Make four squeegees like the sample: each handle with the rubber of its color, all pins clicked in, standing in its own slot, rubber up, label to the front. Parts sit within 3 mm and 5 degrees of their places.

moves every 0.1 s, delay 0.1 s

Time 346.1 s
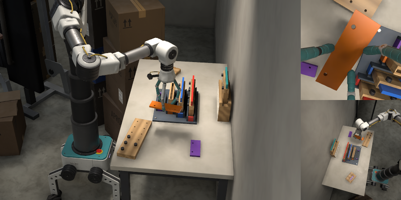C535 R516805684500600500516500599054t500461699i526516699m474516699e433730645

R502495544500449500500
R502496544500449500500
R503497545500449500500e521501512
R503498546500449500500
R503499548500448500500
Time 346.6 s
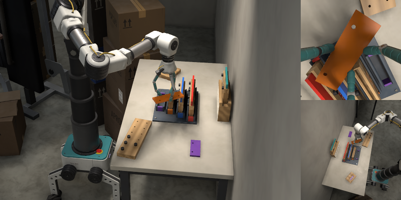C535 R518804700500600500453500588054t500461699i526516699m474515699e440732649

R503498553500448500500
R503499556500449500500
R503502557500453500500
R504507554500458500500
R502516543500467500500
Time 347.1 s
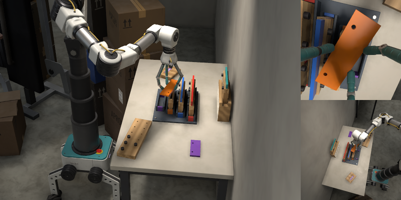C535 R520805721500600500407500536054t500461699i526516699m474515699e452733658

R501522531500477500500
R500526518500487500500
R500524508
R499518503
R499510501
